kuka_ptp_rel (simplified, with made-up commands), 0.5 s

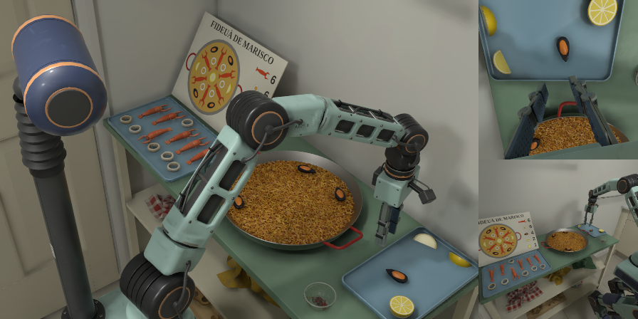R joints -6 36 -22 81 14 65 56, 590 -80 883, 1 1 -100, -96 -28 -1, 42. Torso joints 230. Base. Camera -303 -703 1898, 47 63 -61, 80 -60 0

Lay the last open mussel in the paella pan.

PTP_REL {A1 6.18, A2 2.56, A3 -0.02, A4 1.52, A5 1.58, A6 -3.65, A7 -5.88}
